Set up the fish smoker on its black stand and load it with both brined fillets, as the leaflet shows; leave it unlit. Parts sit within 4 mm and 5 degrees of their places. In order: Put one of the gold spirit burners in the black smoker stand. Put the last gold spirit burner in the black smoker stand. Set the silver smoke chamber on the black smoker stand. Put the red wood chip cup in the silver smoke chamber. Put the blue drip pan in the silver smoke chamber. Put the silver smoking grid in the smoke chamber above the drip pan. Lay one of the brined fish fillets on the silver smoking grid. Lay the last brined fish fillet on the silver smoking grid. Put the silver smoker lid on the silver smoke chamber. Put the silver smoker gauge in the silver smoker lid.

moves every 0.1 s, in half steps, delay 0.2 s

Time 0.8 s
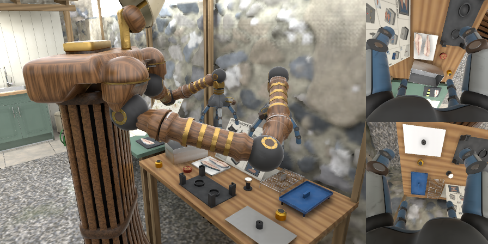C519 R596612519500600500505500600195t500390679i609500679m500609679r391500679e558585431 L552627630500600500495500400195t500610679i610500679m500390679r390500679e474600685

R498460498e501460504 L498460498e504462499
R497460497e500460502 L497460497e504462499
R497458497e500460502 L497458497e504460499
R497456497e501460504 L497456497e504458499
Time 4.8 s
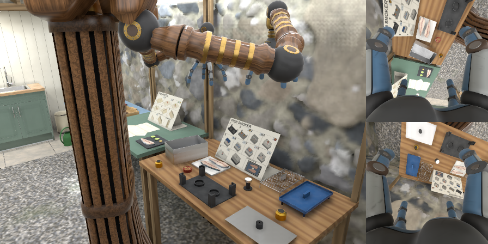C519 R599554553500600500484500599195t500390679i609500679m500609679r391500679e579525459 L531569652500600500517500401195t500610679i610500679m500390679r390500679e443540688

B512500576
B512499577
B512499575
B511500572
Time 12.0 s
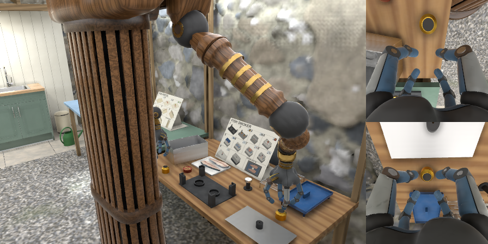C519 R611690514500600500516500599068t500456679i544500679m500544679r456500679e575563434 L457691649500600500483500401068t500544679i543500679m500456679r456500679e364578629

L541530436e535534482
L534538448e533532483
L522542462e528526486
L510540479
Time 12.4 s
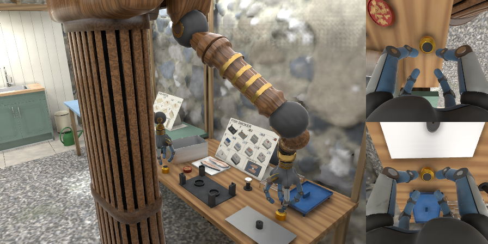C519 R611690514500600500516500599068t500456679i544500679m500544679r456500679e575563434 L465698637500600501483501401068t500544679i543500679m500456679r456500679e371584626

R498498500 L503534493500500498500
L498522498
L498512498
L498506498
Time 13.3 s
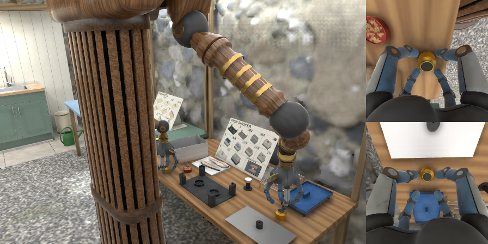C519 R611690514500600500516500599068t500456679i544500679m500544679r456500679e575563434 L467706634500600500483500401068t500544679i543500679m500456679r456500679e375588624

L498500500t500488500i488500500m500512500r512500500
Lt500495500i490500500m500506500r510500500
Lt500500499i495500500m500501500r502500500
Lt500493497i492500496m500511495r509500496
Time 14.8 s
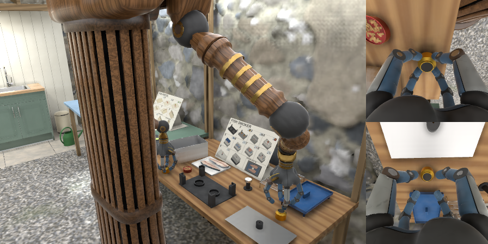C519 R611690514500600500516500599068t500456679i544500679m500544679r456500679e575563434 L467707634500600500483500401042t500530678i530499678m500468678r469500678e375588624

L510464490e497496507
L522454481e504500507
L538452469e516510500
L552456456e531520493
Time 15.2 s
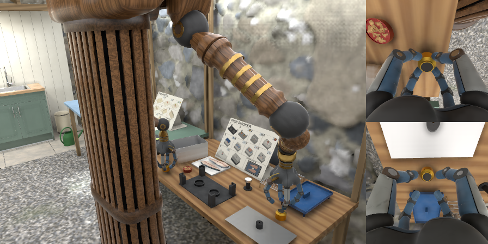C519 R611690514500600500516500599068t500456679i544500679m500544679r456500679e575563434 L470699631501600500483500401042t500530678i530499678m500468678r469500678e374587624

L564462447e544528486
L570466444e553534482
L571466441e559536479
L569470442e562536476
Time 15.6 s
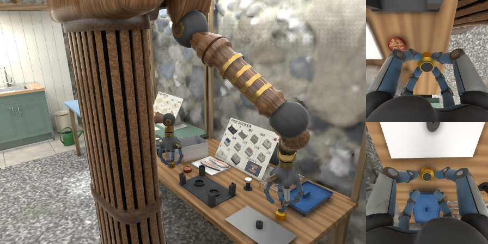C519 R611690514500600500517500599068t500456679i544500679m500544679r456500679e575563434 L482691622501600500483500401042t500530678i530499678m500468678r469500678e383593622

L571480441e565536471
L571490441e570534466
L569504442e572532462
L568520444e571530458
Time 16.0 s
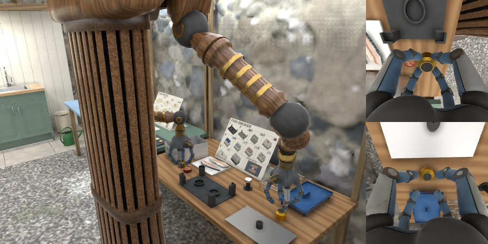C519 R611690514500600500516500599068t500456679i544500679m500544679r456500679e575563434 L500686608500600500483500401042t500530678i530499678m500468678r469500678e397600616

L562534448e568526456
L555540453e562520458
L543540462
L529534473
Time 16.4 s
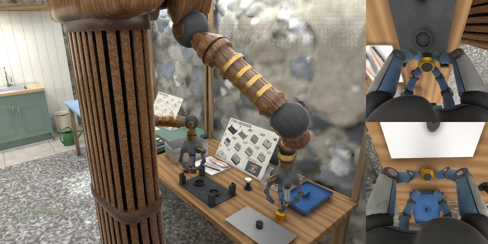C519 R611690514500600500516500599068t500456679i544500679m500544679r456500679e575563434 L513692597500600500483500401042t500530678i530499678m500468678r469500678e412606606

L513524487
L503514497
L498506500i458502472r544499471
hold
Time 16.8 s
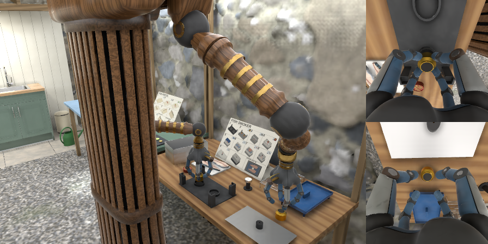C519 R611690514500600500517500599068t500456679i544500679m500544679r456500679e575563434 L519699592500600500483500401042t500530678i530499678m500468678r469500678e417608602

hold
hold
hold
L498500500
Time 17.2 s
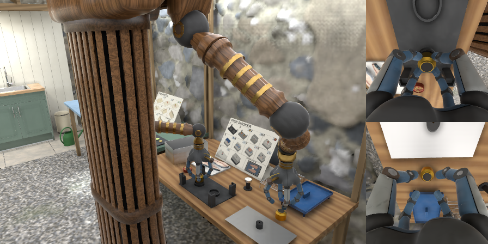C519 R611690514500600500516500599068t500456679i544500679m500544679r456500679e575563434 L519699592500600500483500401042t500530678i530500678m500468678r469500678e417607602

L496504501
L496508501
L496508501
L496508501
L496510501
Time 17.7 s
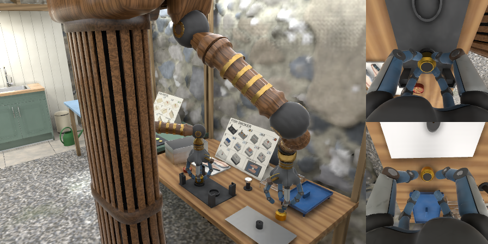C519 R611690514500600500516500599068t500456679i544500679m500544679r456500679e575563434 L519701592500600500483500401042t500530678i530500678m500468678r469500678e417608602

L498510500
L498510500
L498510500
L498508498
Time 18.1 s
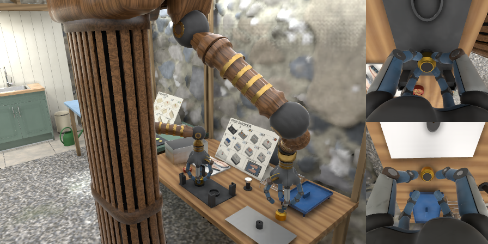C519 R611690514500600500516500599068t500456679i544500679m500544679r456500679e575563434 L519704592500600500483500401042t500530678i530500678m500468678r469500678e418608601

L498508498
L498506500
hold
hold
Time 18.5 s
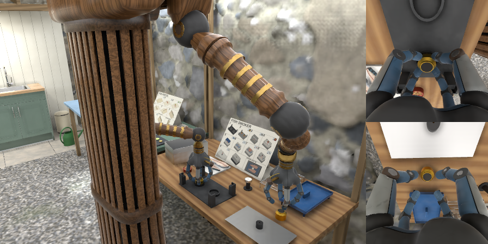C519 R611690514500600500516500599068t500456679i544500679m500544679r456500679e575563434 L519705592500600500483500401042t500530678i530500678m500468678r469500678e418608601

L498498500
hold
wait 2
R498510498 Lt500481491i473501485m500529485r529500485
R498526500 Lt500497499i495500498m500506498r505500498
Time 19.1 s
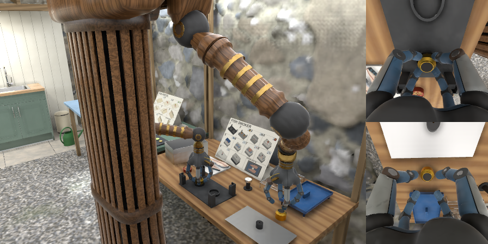C519 R611690514500600500516500599068t500456679i544500679m500544679r456500679e575563434 L519705592500600500483500401042t500530678i530500678m500468678r469500678e418608601

R498540502 Lt500501500i501500500m500499500r499500500
R498550502 Lt500501500i501500500m500499500r499500500
R497552503500500500500 Lt500502499i501500499m500499499r499500499
R497544503 Lt500502499i502500499m500498499r498500499
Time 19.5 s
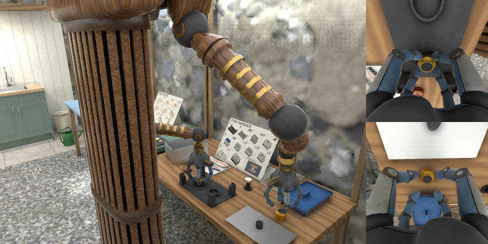C519 R611699514500600500517500599068t500456679i544500679m500544679r456500679e574567438 L519705592500600500483500401046t500532679i533500679m500466679r466500679e418608601

R496530501 Lt500506500i506500500m500494500r494500500
R498514498 Lt500506500i507500500m500494500r493500500
R498504498 Lt500505501i505500501r495500501
Lm500499500r498500500
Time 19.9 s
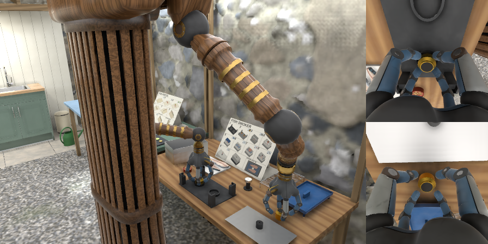C519 R611706514500600500517500599068t500456679i544500679m500544679r456500679e574571442 L519705592500600500483500401056t500537678i537500678m500462679r462500678e418608601

R496498501
L498500500
hold
R498498500
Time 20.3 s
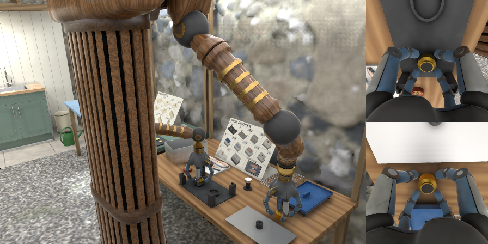C519 R611707514500600500517500599068t500456679i544500679m500544679r456500679e573571442 L519705592500600500483500401060t500540679i540500679m500460679r460500679e418608601

Rt500506500i495500500m500495500r505500500
Rt500512500i489500500m500489500r511500500
Rt500512500i488500500m500488500r512500500
Rt500511500i488500500m500488500r512500500
Rt500507497i489500496m500489496r511500496
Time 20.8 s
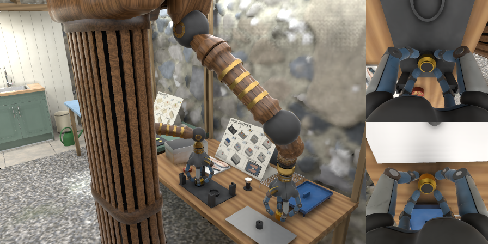C519 R611707514500600500517500599050t500466679i536500679m500536679r464500679e573571442 L519705592500600500483500401059t500540679i540500679m500460679r460500678e418608601

Rt500519490i473500486m500473486r526500486
Rt500529482i460500473m500460473r539500474
Rt500526484i463500476m500463476r536500477
Rt500529483i459500473m500459473r539500474
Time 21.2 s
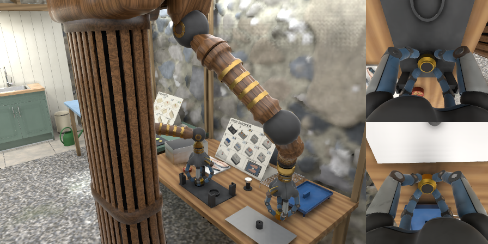C519 R611707514500600500517500599042t500470678i531500678m500532678r469500678e573571442 L519705592500600500483500401059t500540679i540500679m500460679r460500678e418608601

Rt500529482i459500472m500459472r540500473
Rm501458472
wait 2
R498488500 L498486500
R494476501 L498470500
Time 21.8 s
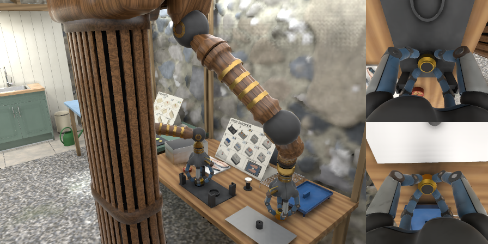C519 R611707514500600500517500599042t500470678i531500678m500531678r470500678e573571442 L519705592500600500483500401059t500540679i540500679m500460679r460500678e418608601

R483464508 L498450502
R471456519 L498434509500498500500
R454456533 L500430527500496500500
R438462544 L504436548500492500500t500503500i503500500m500497500r497500500
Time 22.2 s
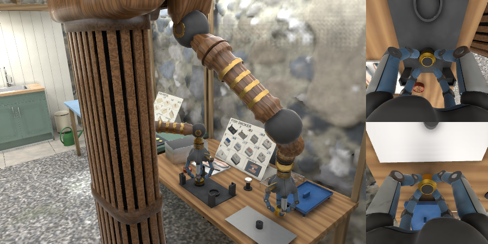C519 R608700516500600500517500599042t500470678i531500678m500531678r470500678e573569438 L519695593501600500484500401059t500540679i540500679m500460679r460500678e416607602

R426468553 L511452571500488502500t500509500i509500500m500491500r492500500e513502495
R422474556 L514466591500486502500t500514500i514500500m500486500r486500500e525504491
R420478556 L512474602500484500500t500517500i517500500m500483500r483500500e527504484
R418478557 L509478607500482500500t500518500i518500500m500481500r481500500e532506479
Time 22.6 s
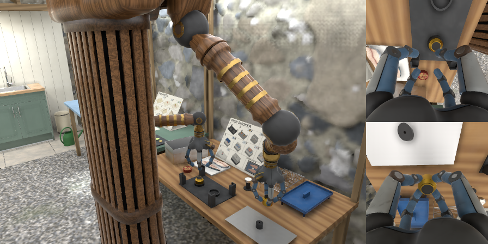C519 R593693527500600500517499599042t500470678i531500678m500531678r470500678e571571439 L522684608500600500492500400074t500548679i547500679m500454679r454500679e418608601

R416476555 L503480608500480500500t500518500i519500500m500481500r481500500e538506477
R416476555 L499480607502480500500t500518500i519500500m500481500r481500500e542504477
R418476557 L490480606502482500500t500518500i519500500m500481500r481500500e546502476
R418480557 L484480606502482500500t500518500i519500500m500481500r481500500e552502474
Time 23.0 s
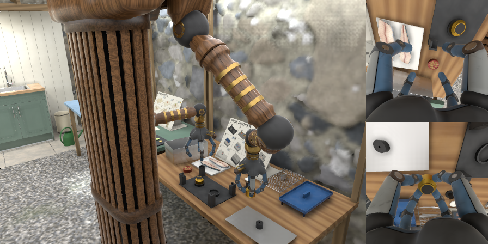C519 R575688540500600500517499599042t500470678i531500678m500531678r470500678e568577444 L523679632500600499506499400119t500570679i568500679m500432679r431500679e425609596

R420486554 L476482606504482501500t500518500i519500500m500481500r481500500
R420496556 L470482605504482501500t500517500i518500500m500482500r482500500
R420510556500502502500 L463482602502480502500
R422524554 L457484602502480502500
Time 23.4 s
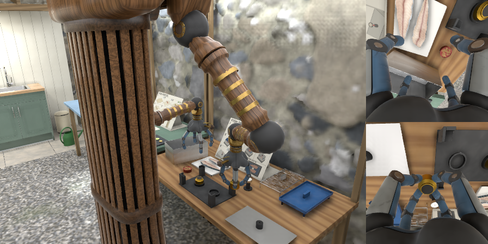C519 R556686554500600500517500599042t500470678i531500678m500531678r470500678e565584453 L518675658500600499522499402169t500595679i594500679m500406679r406500679e437609591

R429536548500500500500 L452486599504482499500e574490492
R436542543 L447486595504482501500e574486500
R450542531 L451486584502484502500
R466536522 L456488571502486502500
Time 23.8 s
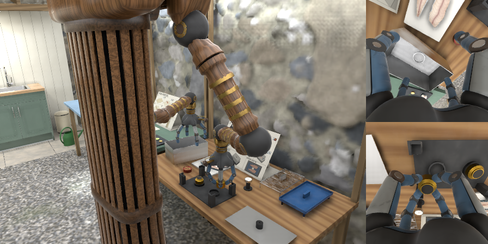C519 R542693563499600500517500598042t500470678i531500678m500531678r470500678e558593464 L509672677501600499534498406176t500598679i597500679m500403679r402500679e452607590

R482524510 L468492550504490501500
R493514504 L480494531504494501500
L490496512
hold
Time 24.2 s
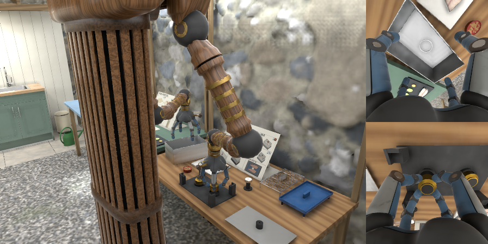C519 R538699566500600500517500598042t500470678i531500678m500531678r470500678e554596469 L502670689501600499541499409176t500598679i597500679m500403679r402500679e460604593

L498498498
hold
hold
R500502498
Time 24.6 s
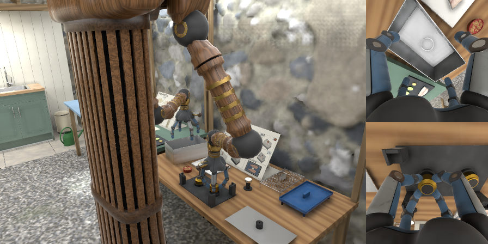C519 R538700566499600500517500598042t500470678i531500678m500531678r470500678e554596469 L502670689500600500541500409176t500598679i597500679m500403679r402500679e460604594

R500508498
R498510498
R498510498
R498508498i459499472m502458471
R498508498500498500500
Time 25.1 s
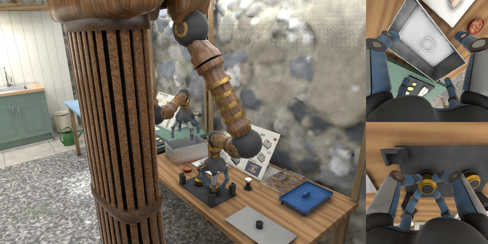C519 R538701566499600500517500598042t500470678i531500678m500531678r470500678e554596469 L502670689500600500541500409176t500598679i597500679m500403679r402500679e460604594

R500510498
R500510498
R498510498e490506502
R498508500
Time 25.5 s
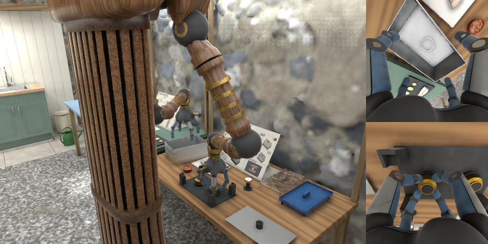C519 R538704566499600500516500599042t500470678i531500678m500531678r470500678e554596470 L502670689500600500541500409176t500598679i597500679m500403679r402500679e460604594

R498508500
R498506498
R498498498
hold
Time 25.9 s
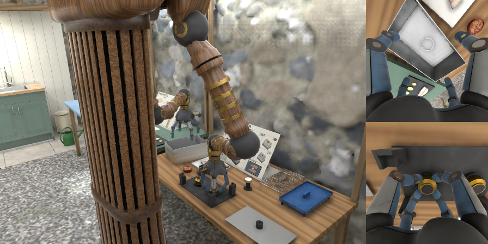C519 R538706566499600500516500599042t500470678i531500678m500531678r470500677e553597470 L502670689500600500541500409176t500598679i597500679m500403679r402500679e460604593

hold
hold
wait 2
Rt500524487i465500479m501465479r533500480 L498508498
Rt500509496i486500494m500485494r514500494 L498520498
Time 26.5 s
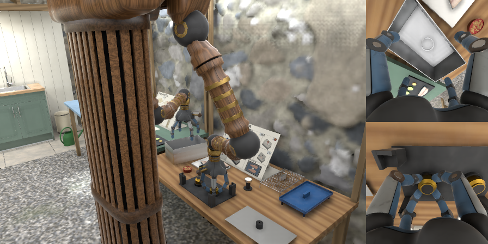C519 R538706566499600500516500599042t500470678i531500678m500531678r470500677e553597470 L502670689500600500541500409176t500598679i597500679m500403679r402500679e460604593

Rt500499500i500500501m500500501r500500501 L499536496
Rt500499500i501500500m500501500r499500500 L500548498
Rt500499499i501500499m500501499r499500499 L500554498
R500502498t500499499i501500499m500502499r498500499 L499554496
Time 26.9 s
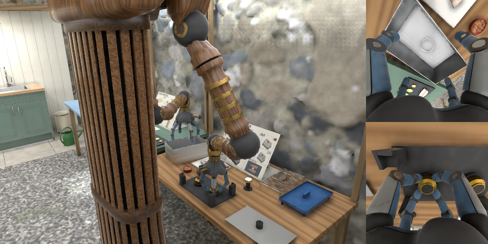C519 R538705566499600500516500599046t500467678i533500679m500533679r468500679e553597470 L502678689500600500541500409176t500598679i597500679m500403679r402500679e460605594

Rt500495500i504500500m500504500r495500500 L497544497
Rt500493500i506500500m500506500r493500500 L498532498
Rt500494501r494500501 L500518498
Rt500497501r497500501 L500510498
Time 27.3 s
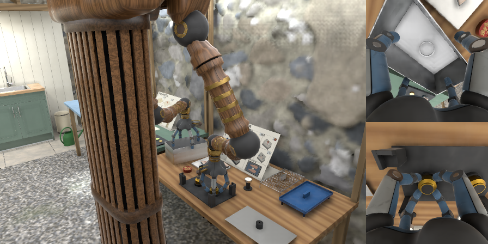C519 R538706566499600500516500599051t500465678i536500678m500536678r465500678e553597470 L502688689500600499541499409176t500598679i597500679m500403679r402500679e459605595

Ri501500501m500501501
hold
L498498498
hold
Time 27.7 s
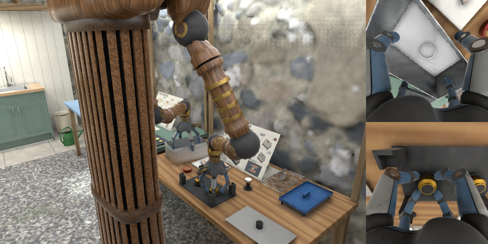C519 R538706566499600500516500599060t500460679i540500679m500540679r460500679e553597470 L502690689500600500541500409176t500598679i597500679m500403679r402500679e459605595

Lt500496500i498500500m500502500r502500500
Lt500490500i493500500m500508500r508500500
Lt500487500i489500500m500511500r512500500
Li490500500m500510500r511500500
Lt500496501i490500502m500510502r510500502
Lt500484501i474500501m500527501r526500501
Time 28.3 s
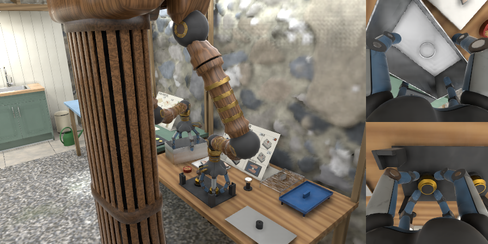C519 R538706566499600500516500599060t500460679i540500679m500540679r461500679e553597470 L502690689500600500541500409158t500589679i589500679m500411679r411500679e459605595

Lt500469499i455500496m500547496r545500496
Lt500465498i455500493m500551494r545500493
Lt500459496i461500487m500560487r539500487
Lt500450491i476500489m500563484r524500489
